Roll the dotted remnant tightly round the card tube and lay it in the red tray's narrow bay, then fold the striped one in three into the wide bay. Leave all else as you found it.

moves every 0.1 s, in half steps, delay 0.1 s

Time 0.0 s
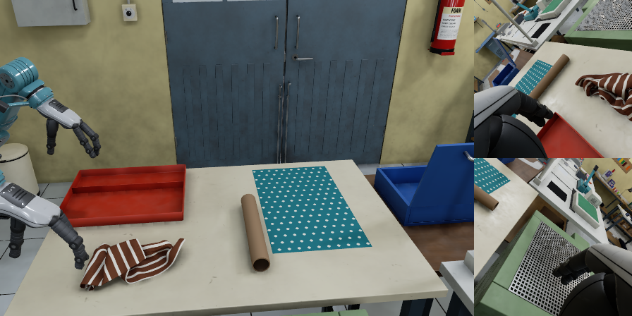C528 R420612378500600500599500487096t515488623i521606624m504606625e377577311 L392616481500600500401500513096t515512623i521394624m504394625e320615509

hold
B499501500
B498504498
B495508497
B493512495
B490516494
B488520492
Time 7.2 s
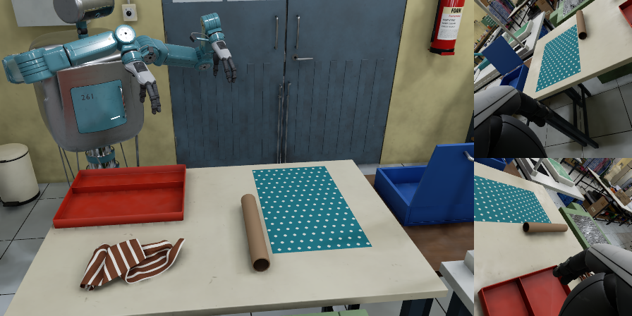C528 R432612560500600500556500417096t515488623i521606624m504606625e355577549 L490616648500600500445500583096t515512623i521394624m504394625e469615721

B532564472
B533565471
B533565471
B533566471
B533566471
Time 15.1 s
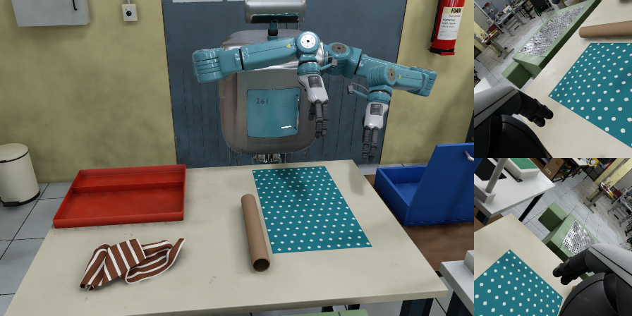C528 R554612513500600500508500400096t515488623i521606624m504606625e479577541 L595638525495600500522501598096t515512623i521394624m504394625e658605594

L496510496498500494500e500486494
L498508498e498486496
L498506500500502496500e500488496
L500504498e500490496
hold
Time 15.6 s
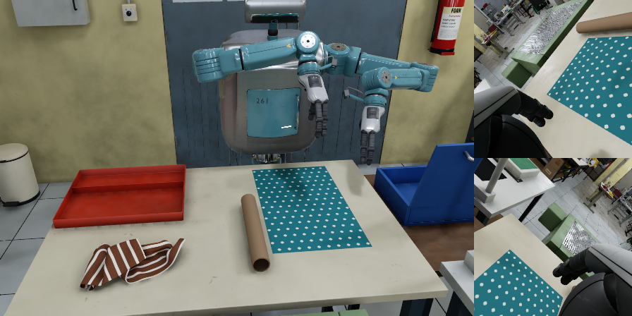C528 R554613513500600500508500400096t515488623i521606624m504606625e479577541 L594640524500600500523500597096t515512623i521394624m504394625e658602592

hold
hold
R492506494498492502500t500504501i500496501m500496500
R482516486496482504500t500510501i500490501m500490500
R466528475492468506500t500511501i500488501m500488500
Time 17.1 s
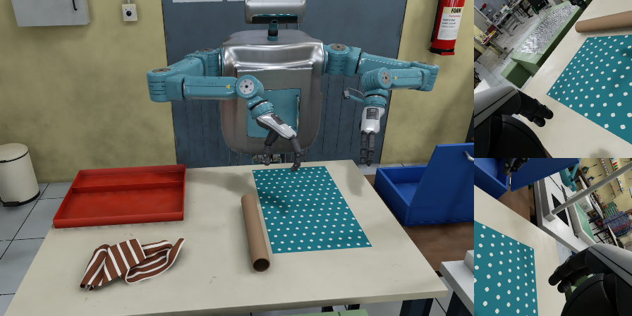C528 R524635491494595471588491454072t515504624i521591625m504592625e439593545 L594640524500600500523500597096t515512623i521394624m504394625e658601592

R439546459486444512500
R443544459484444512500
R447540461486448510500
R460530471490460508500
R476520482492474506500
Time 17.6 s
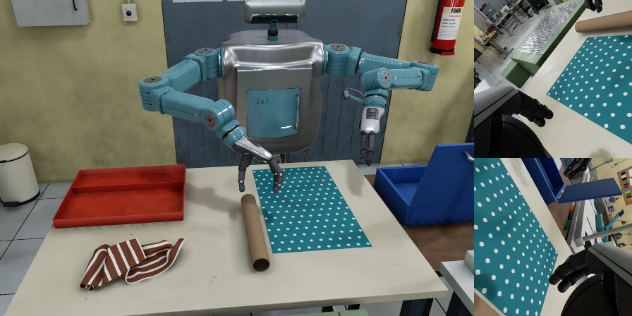C528 R510646479503591459600497501074t515502625i521591625m504591625e435602548 L594641524500600500523500597096t515512623i521394624m504394625e658602592

R488508492494486504500
R496502496
hold
hold
hold
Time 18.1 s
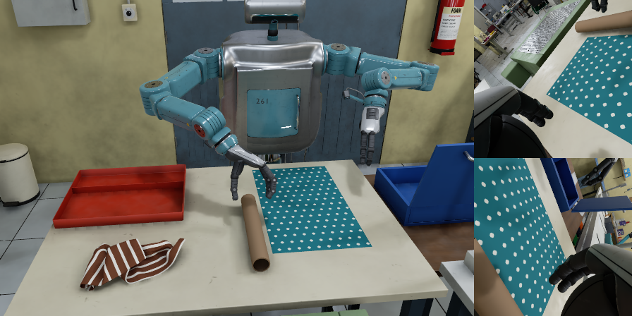C528 R507648478504590456600500510074t515502625i521591625m504591625e436603547 L594641524500600500523500597096t515512623i521394624m504394625e658602592

R502510496
R502522490
R504538482502502500500
R506548476
R506554474
R506550474
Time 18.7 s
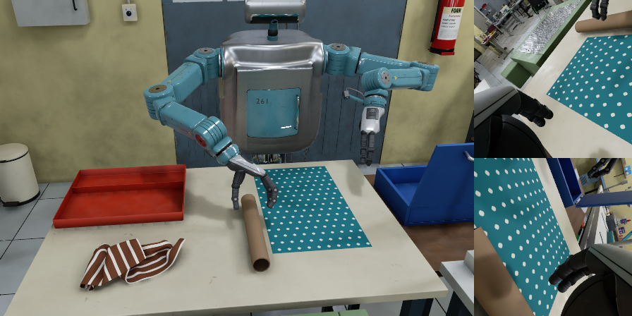C528 R508656474504590457600500509074t515502625i521591625m504591625e441608546 L594641524500600500523500597096t515512623i521394624m504394625e658602592

R504546478
R502540482
R500530486
R500520490
R500508494
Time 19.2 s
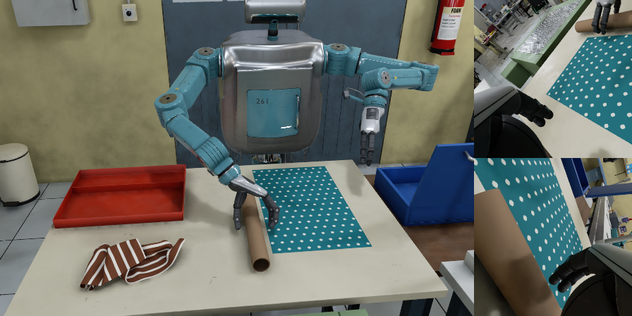C528 R509667469504590457600500509074t515502625i521591625m504591625e448613545 L594641524500600500523500597096t515512623i521394624m504394625e658602592

R502502498
hold
R500500500500500502500t500502500i500496500m500497500
Rt500508500i500491500m500492500e498490498
Rt500511500i500487500m500488500
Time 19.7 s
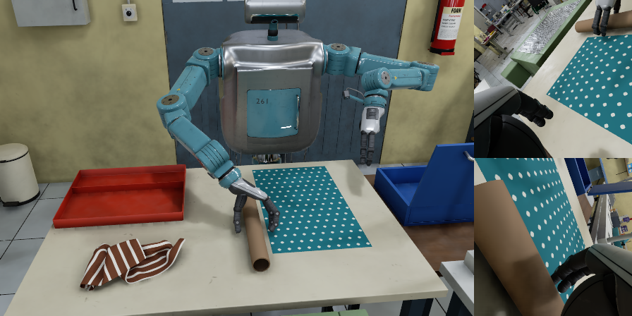C528 R509668468503590457600500509069t515504625i521587625m504589625e448613544 L594641524500600500523500597096t515512623i521394624m504394625e658602592

Rt500511500i500487500m500488500
Rt500510500i500488500m500488500
Rt500510500i500494500m500489500
Rt500510500i500495500m500495500
Rt500498500i500499500m500500499
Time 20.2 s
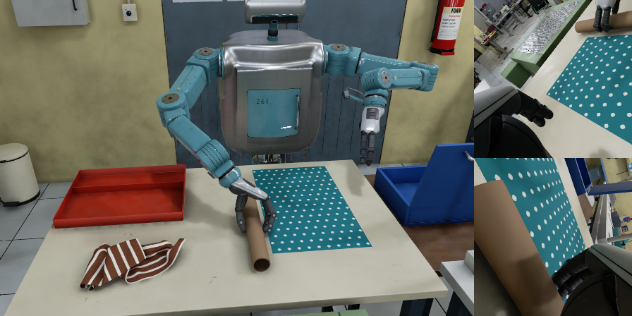C528 R509667468503590457600500509041t515517625i521573625m504573626e448612544 L594640524500600500523500597096t515512623i521394624m504394625e658602592

Rt500502499i500496499m500499499
Rt501506499i500493499m500497499
Rt501511498i500493499m500496499
hold
Rt501513498i500492498m500495499
hold
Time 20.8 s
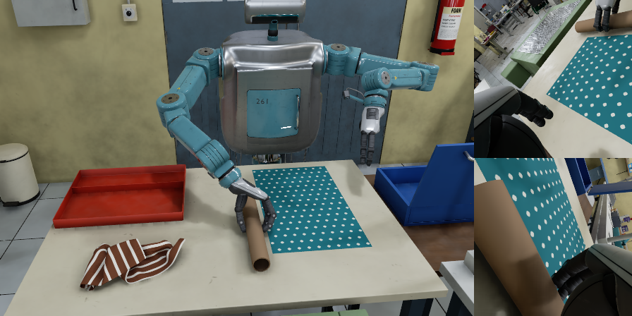C528 R509667468503590457600501509039t515518624i521571625m504572625e448612544 L594641524500600500523500597096t515512623i521394624m504394625e658602592

hold
R502484504500502500500
R508466510500504500500
R518454522498514500500
R527454536500526500500
R535468547500536500500
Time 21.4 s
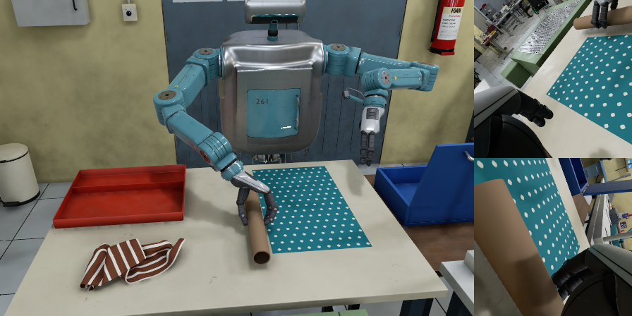C528 R511661471500590456600501501039t515517624i522571625m504571625e443607545 L594641524500600500523500597096t515512623i521394624m504394625e658602592

R539486551500544500500
R543496555502550498500e502488498
R545498557502554498500
R547498557500558498500
R549498557498562498500
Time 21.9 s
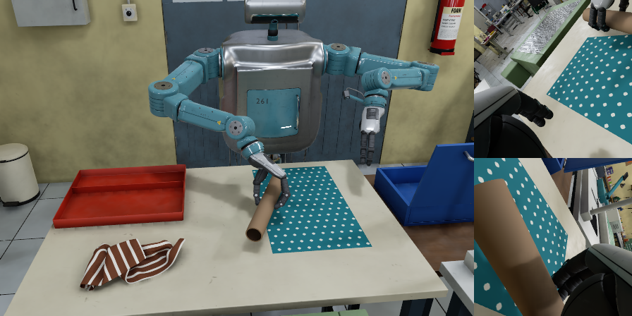C528 R521658486482590461592501460039t515517624i522571625m504571625e445604544 L594640524500600500523500597096t515512623i521394624m504394625e658601592

R551496559498564498500
R551498563500564498500
R551498563500564500500
R551500563500564500500e610512492
R549500561500564500500e612510500
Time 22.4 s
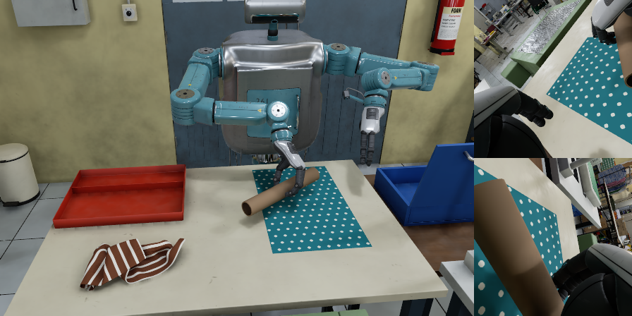C528 R534657503464590476556500417039t515517624i522571625m504571625e468609540 L594641524500600500523500597096t515512623i521394624m504394625e658601592

R545502559500560502500
R541506555500554502500
R535516545500540500500
R527528534500526500500
R516538522
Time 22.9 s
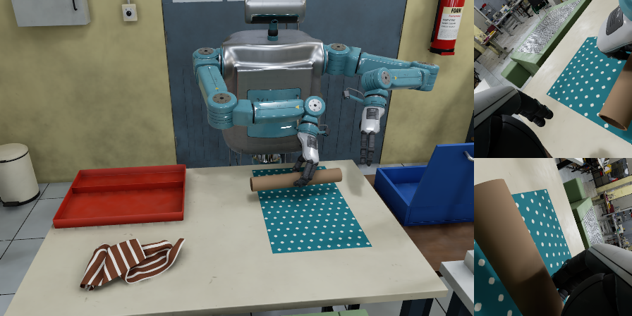C528 R545660517457590495512500401039t516517624i522571625m504571625e490614544 L595641524500600500523500597096t515512623i521394624m504394625e658602592

R510538514500504500500
R506530508
R504518506
hold
R500502500
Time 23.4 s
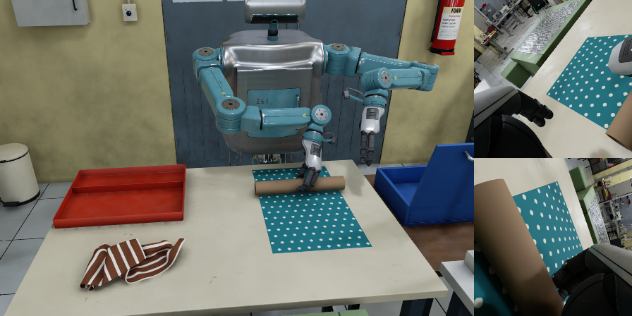C528 R547667520457590496509500400039t516517624i522571625m504571625e492618546 L594640524500600500523500597096t515512623i521394624m504394625e658602592

hold
hold
Rt500510498i499493499m500496499
Rt500504500i500497500m500498500
Rt500499500i500501500m500501500
Rt500499500
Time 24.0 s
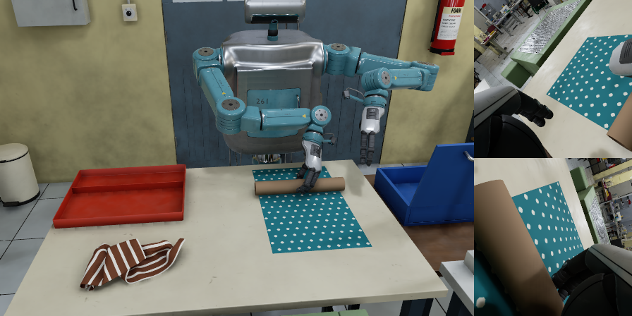C528 R547667520457590496509500400041t515516624i521571625m504572625e492618546 L594641524500600500523500597096t515512623i521394624m504394625e658602592

Rt500499500i500502500m500502500
Rt500498500i500502500m500503500
Rt500496500i500505500m500505500
Rt500491500i500511500m500511500
Rt500494500i500511500m500510500
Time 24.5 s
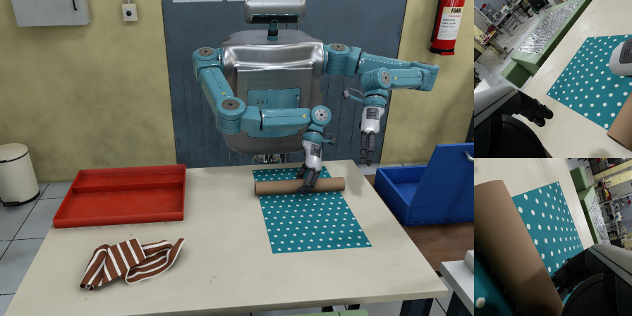C528 R547667520457590496509500400051t515512625i522577625m504578625e492618546 L594641524500600500523500597096t515512623i521394624m504394625e658602592

hold
hold
hold
hold
R500492500
R500482502
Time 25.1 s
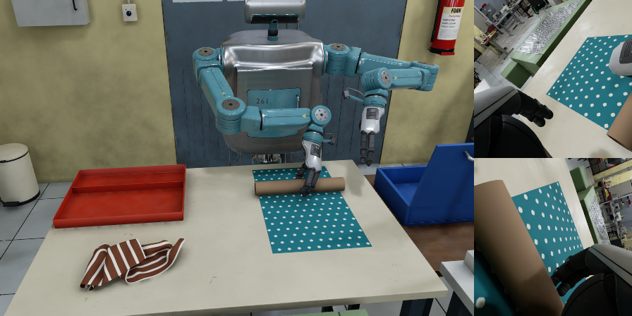C528 R547667520457590496509500400062t515508624i522585625m504585625e492618546 L594641524500600500523500597096t515512623i521394624m504394625e658602592

R500468500
R500454500e502462490
R500440500e502440484
R498434502t500503500i500498500m500498500e498428484 L498502502t500499500i500501500m500502500
R482442506502496494500t500506500i500495500m500495500e472438480 L486508506t500493501i500507501m500507500
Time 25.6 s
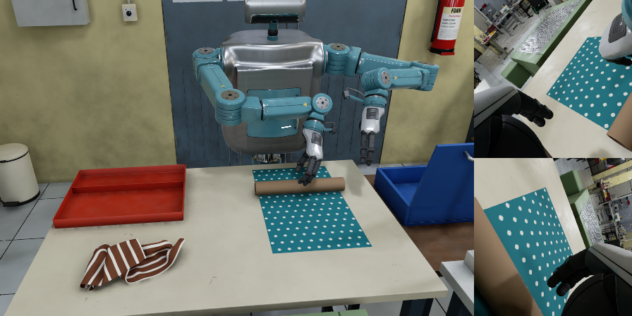C528 R547654520457590496509500400062t515508624i522585625m504585625e492606543 L594641524500600500523500597096t515512623i521395624m504394625e658602592

R462454511504490486500i500495500e436448477 L472514512t500489501i500512501m500512500
R434478515508482474500t500505500i500495500m500495500e386458476 L452526521t500486501i500514501m500512500
R412500523509474464500t500504500i500495500m500495500e338480485 L436534529t500487500i500512500m500512500
R400516530511472460500t500504500e316512507 L427538533t500488500i500511500m500512500
R402520530511472460500m500499500e311536533 L427538533t500487500i500511500m500512500
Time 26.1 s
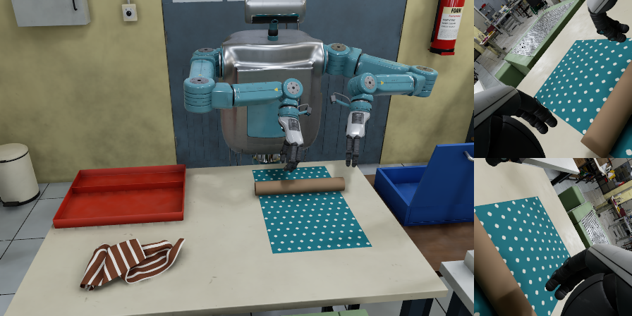C528 R530650525481598496527501404047t515516625i522577625m504577625e460599540 L581648530500600500523500597067t515494624i521413625m504411625e653606585

R422516523509476468500t499500500m500499500e345536547 L442530527t500493500i500511500m500512500
R446512517508484478500t500501500i500498500m500499500 L460522519t500495500i500505500m500505500
R472506508504492490500i499500500 L480512508500498500500t500497500i500504500m500505500
Rt500501500 Lt500497500
R498502500500500500500i500501500 Lt500501500i500501500m500501500
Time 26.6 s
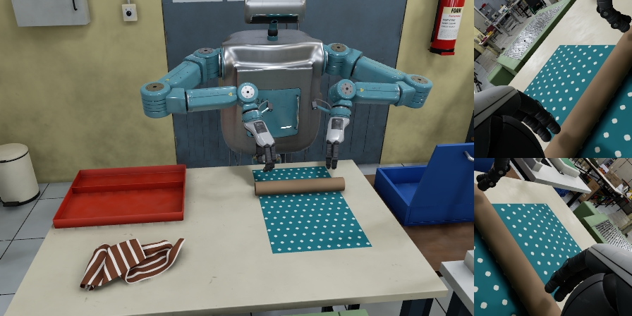C528 R518652529499600499540500408044t515517625i521576625m504576625e435605548 L572653534500600500522500598047t515485624i521423626m504423625e648611579

Rm500501500 Lt500496500i500504500m500502500
R500500500 Lt500499500i500501500m500501500
Lt500497500i500502500
Lt500499500i500498500
R502500498
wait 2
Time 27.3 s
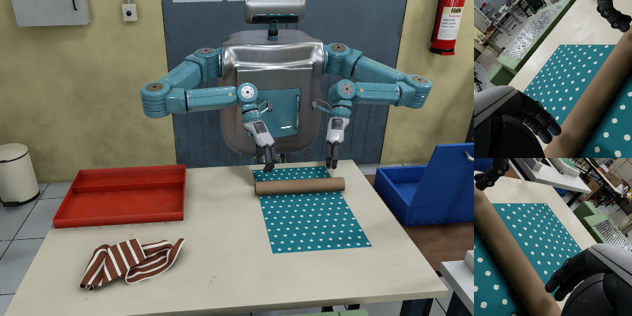C528 R519652529499600499539500408045t515517625i521576625m504577625e435605548 L572653534500600500522500598044t515483624i521424626m504424625e648611579

hold
B497501500
B486501500
B471500500
L500496506 B459499500
B456500500
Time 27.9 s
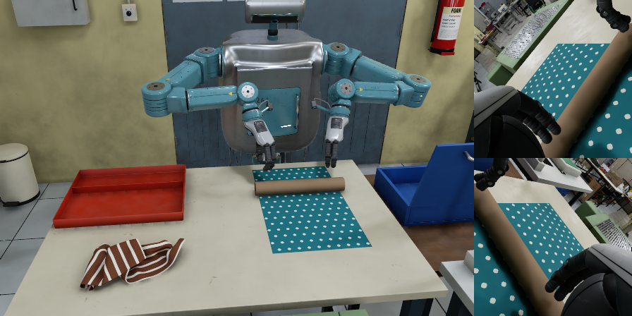C528 R518653537499600500539500408045t515517625i521577625m504577625e435605559 L572653542500600500522500598044t515483624i521424626m504424625e647611590

B463500500
B479500500
hold
hold
hold
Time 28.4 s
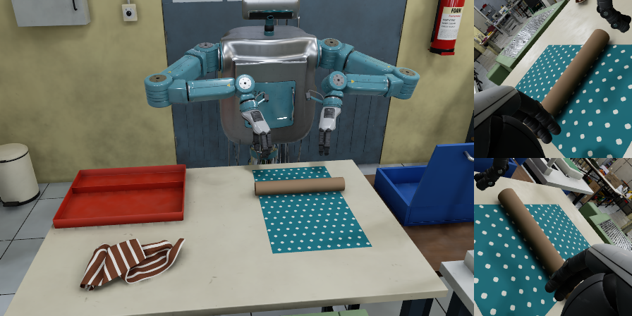C528 R517652551499600499539499408045t515517625i521577625m504577625e434605569 L571653556500600500522500598044t515483624i521424626m504424625e646611601

hold
hold
hold
hold
R500500500
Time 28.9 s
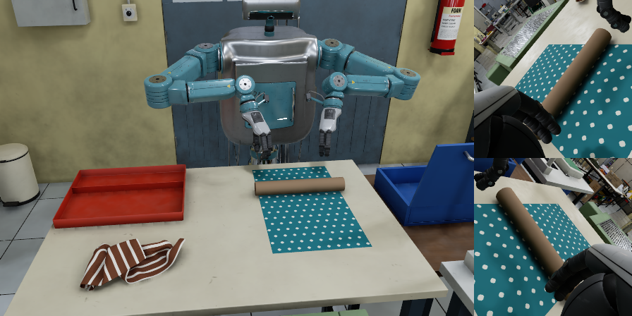C528 R517652550499600499539500408045t515517625i521577625m504577625e434605569 L571653555500600500522500598044t515483624i521424626m504424625e647611600

hold
hold
R500512500 L500512500
R498526502 L500526500
R498546502 L498546500
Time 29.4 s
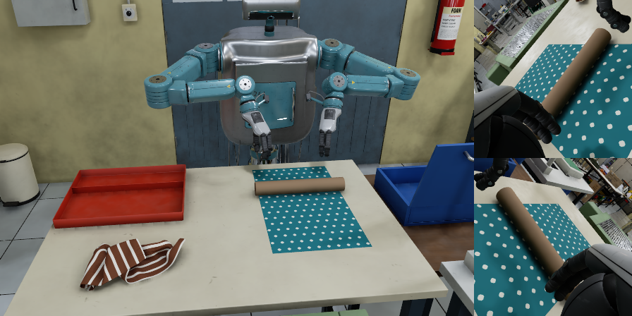C528 R517654550499600499539500408045t515517625i521577625m504577625e434606569 L571654555500600500522500598044t515483624i521424626m504424625e646612601

R496558502502500498500 L498558500500502500500
R496560502 L498558502
R498552502 L500550502
R500538502 L500536500
R502522500 L500524500
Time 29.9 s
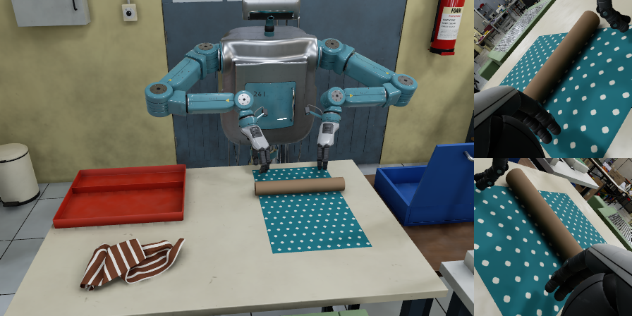C528 R516668551500600500539500408045t515517625i521577625m504577625e433614572 L570668555500600500522500597044t515483624i521424626m504424625e646619603

R500510498
hold
L500500500
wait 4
R500500502e502494498
hold
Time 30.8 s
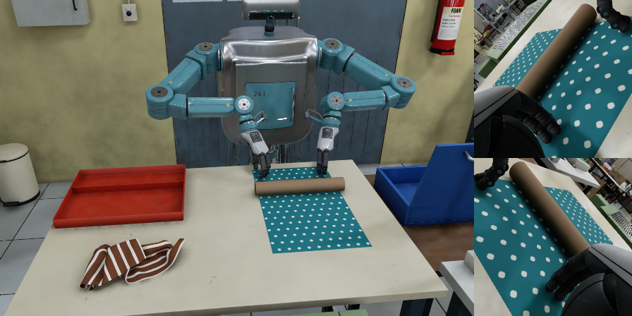C528 R516670551500600500539500408045t515517625i521577625m504577625e433615572 L570670555500600500523500597044t515483624i521424626m504424625e646620604

hold
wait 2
R498502500 L500502500
R498504500 L500506500
R500508500 L500508500
R500508500t500503500i500497500m500497500 L500508500t500497500i500503500m500503500
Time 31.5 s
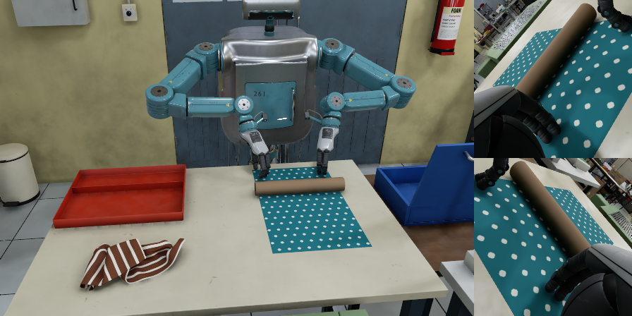C528 R516670551500600500539500408045t515517625i521577625m504577625e433615572 L570670555500600500523500597044t515483624i521424625m504424625e646620604

Rt500505500i500495500m500495500 Lt500495500i500505500m500505500
Li500505500
Rt501506500i500495500m500495500 Li500506500m500505500
R500506498i500495500m500495500 Lt500495500i500506500m500505500
Ri500495500m500495500 L502506500t500495500i500506500m500505500
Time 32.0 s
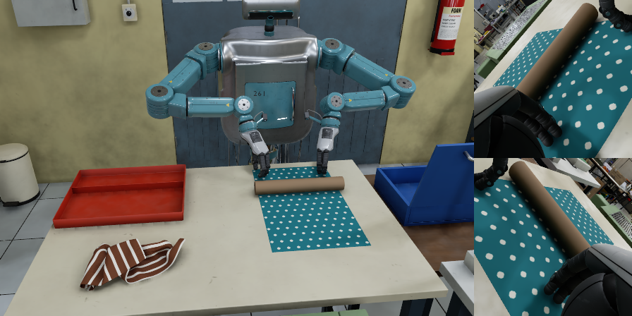C528 R516670551500600500539500408038t515518625i521572625m504571625e433615572 L570670555500600500523500597037t515481625i521429626m504430625e646620604

Rt500506500i500495500m500495500 Lt500494500i500506500m500505500
Rt500506500i500495500m500495500 Lt500494500i500506500m500505500
R498504500t500507499i500495500m500495500 Lt500494500i500507500m500505500
Rt500508499i500495500m500495500 Lt500493500i500507500m500505500
R500506498t500508499i500495500m500495500 Lt500493499i500507499m500505500
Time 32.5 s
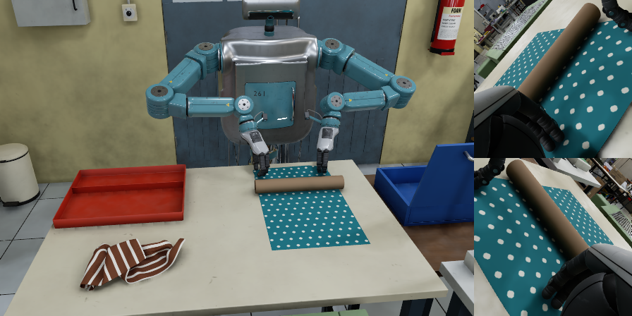C528 R516670551500600500539500408026t515524625i521565626m504563625e433615572 L570670555500600500523501597024t515476625i521436626m504438625e646620604

Ri500494500m500495500 Lt500493499i500508499m500505500
Rt500504500i500494500m500495500 Lt500493499i500507499m500505500
Rt500504500i500494500m500495500 Li500506500m500505500
R498508500t500504500i500493499m500495500 Lt500495500i500506500m500505500
Rt500504500i499493499m500495500 L500508500t500496500i500506500m500505500
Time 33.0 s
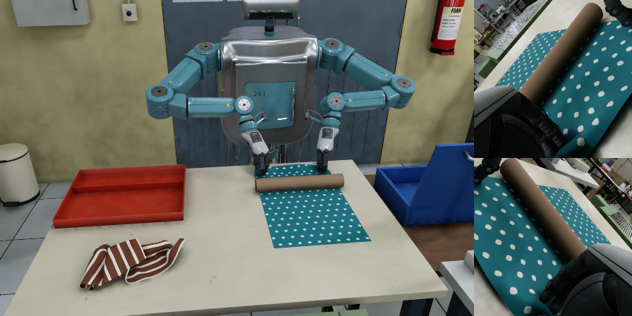C528 R516670551501600500539499408011t515531624i522558626m504556625e433615572 L570670555500600499523501597008t515468624i521445626m504445625e646620604

Rt500504500i499493499m500495500 Lt500496500i500507499m500505500
Rt500504500i500494500m500495500 Lt500495500i500507498m500505500
Rt500504500i500495499m500495500 Lt500495500m500505500
R498506500t500505500i500494499m500496500 Lt501495500
Rt500505500 L502506500t501494500
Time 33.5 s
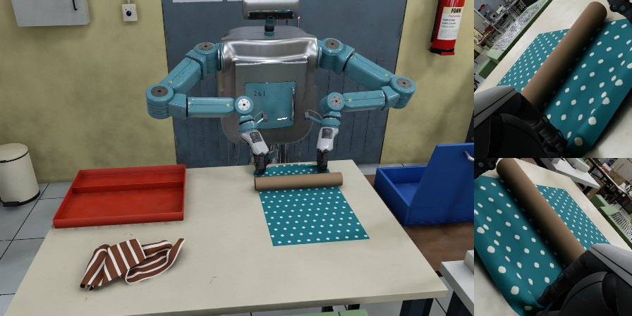C528 R516670551501600500539500408000t515536624i521550625m504549625e433615572 L570670555500600499523501597000t514464625i522451625m504452626e645620604

Rt500502500m500499500 Lt501493499
Rt502514495i499489495m500495497 Lt501491497i499504498m500503498
Rt503526489i497481491m501491495 Lt503479492i498513495m500507496
Rt505534483i496476488m501488493 Lt504467485i497521490m501511494
Lt505464482i496522488m502512493
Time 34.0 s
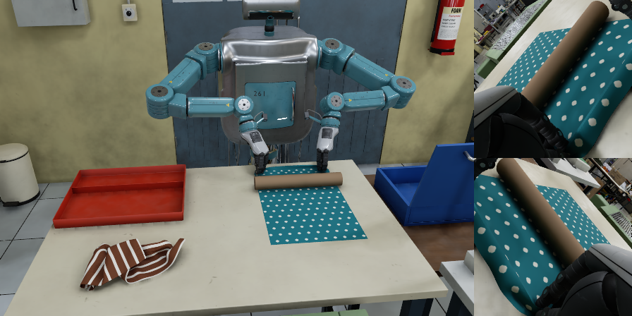C528 R516670551500600500539500408000t515538624i522548625m505547625e433615572 L570670556500600500523500597000t515462625i524452625m503453625e645620604

Li494521489
Li496522488m502511493
hold
hold
R498500496 L502500498
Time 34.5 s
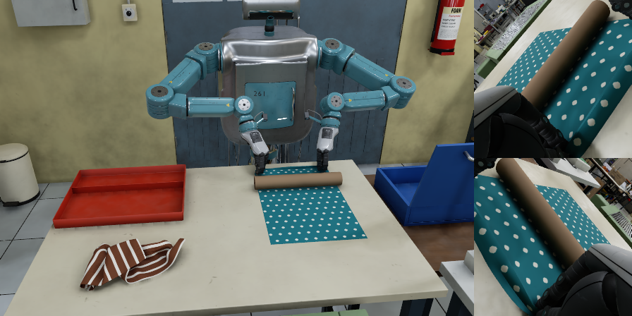C528 R516670551500600500539500408000t515538624i522548625m505547625e433615572 L570670556500600500523500597000t514461625i522452625m504453625e645620604

R498492494 L502492496
R500478490 L502478490
R502466490 L502466488
R502464488 L502462488
R500464488 L502464488
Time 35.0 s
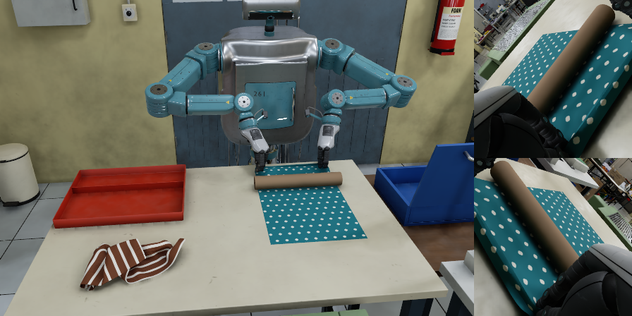C528 R516665549500600500539500408000t515538624i522548625m505547625e433611571 L570665554500600500522500597000t514461625i522452625m504453625e646617602

R500472490 L502472490
R500480494 L500482494
L500492496
hold
L500500500
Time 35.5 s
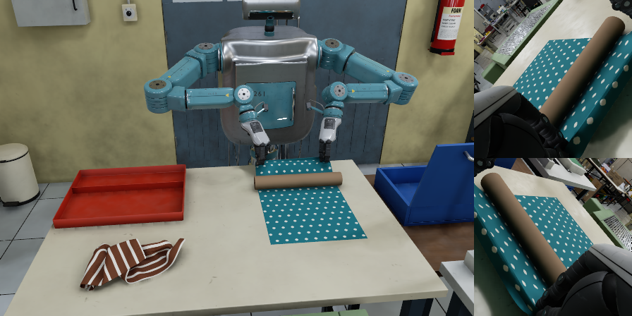C528 R516660547500600500539500408000t515538624i522548625m505547625e433609570 L571660552500600500523500597000t514461625i522452625m504453625e645615601

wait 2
R500500500
R500498498 L502500498
R502492488 L502494488
R502486472500502500500 L504486472
R503476450 L503476450
R505472432e514472488 L505472432
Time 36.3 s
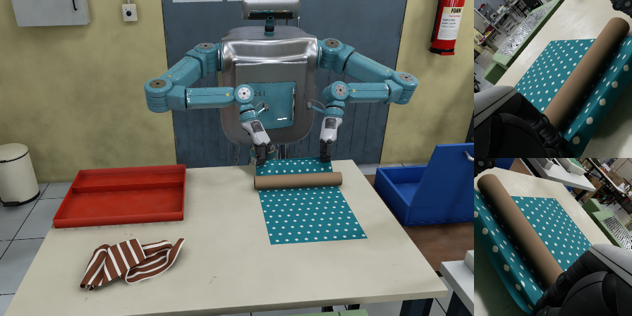C528 R517658543500600500539500408000t515538624i522548625m505547625e434607570 L571658548500600500523500597000t514461625i522451625m504453625e644614599

R507480418 L507480418500502500500
R507492412 L509494412e478486470
R507506416 L507506416
R505518422 L507516424
R503526434 L505526436
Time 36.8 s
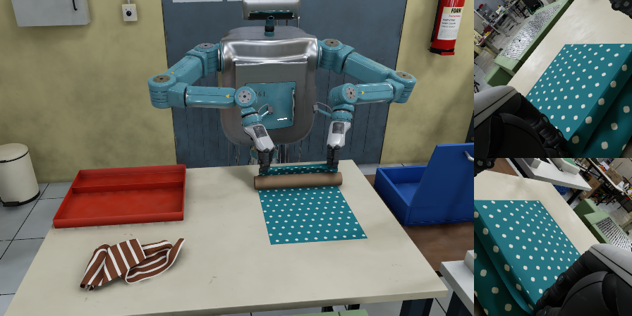C528 R519655522500600501538501408000t515538624i522548625m505547625e439605566 L573655526500600500523499597000t514461625i522452625m504453625e638612591

R503530444 L505532444
R503532454 L505534454
R503534462498500500500 L503534462
R502534472 L502534472
R502534482 L502534482
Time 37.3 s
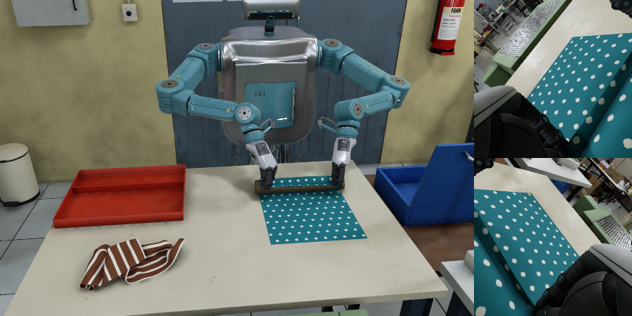C528 R519663509500600500538500408000t515538624i522548625m505547625e445609565 L574663513500600500523500597000t514461624i522452625m504453626e632615587

R500528492 L502528492
R500518498 L500518498
Re500498500 L500508500
hold
R500500500
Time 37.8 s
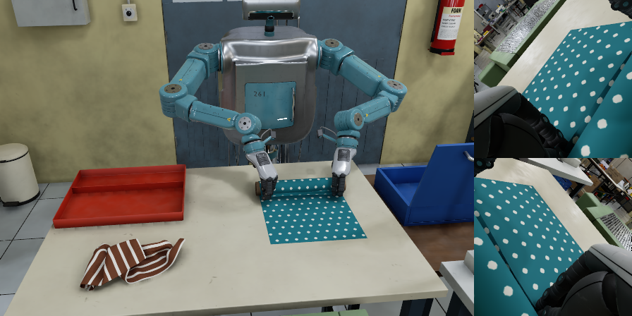C528 R520668507500600500538500408000t515538624i522548625m505547625e446610565 L574668512500600500523500597000t514461624i522452625m504453626e631617588

hold
hold
Rt504532484i497479488 Lt505467484i496521489m501511494
R500500498t503520491i498490495m499499497 Lt504480491i498509495m500502497
R500500496t501500498i500510501m499512501 L502500496t502500498i499492500m500489499
R500500494t501489500i500513500m499516500 L502500494t502512500i500483501m500484500
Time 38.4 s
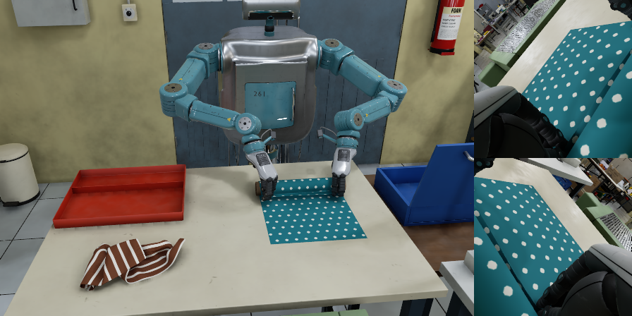C528 R520668507500600500538500408000t514539623i521550625m504550625e446610565 L574668512500600500523500597000t513460624i522449625m504450625e631617588

R500500494t501486501i500519500m500514500 L500500492t502516501i499481500m501486500
R500500494m500512500 L500500494m500487501
R500500492t500494501i500508500 L500500494t500506500i500494499m500493500
R502500492i500501500 L500498494i500499500
R502496492m500501500 L500494492i500501500
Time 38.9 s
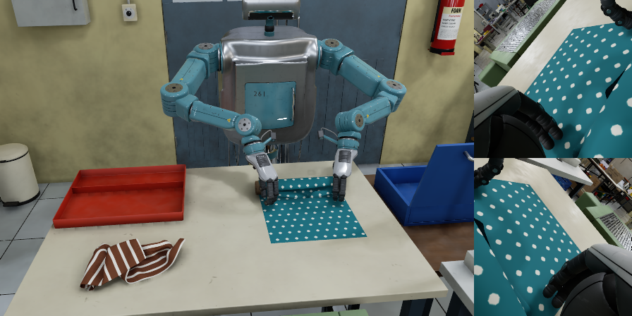C528 R520668505500600500538500408027t515526625i521568625m504567625e447610565 L574668510500600500523500597027t515474624i521432625m504432625e630617587

R500490492 L500488492
R500476492t500501500 L500474492
R502460492 L500458490
R502442492 L500444492e500468490
R500434494 L502436494e502464490
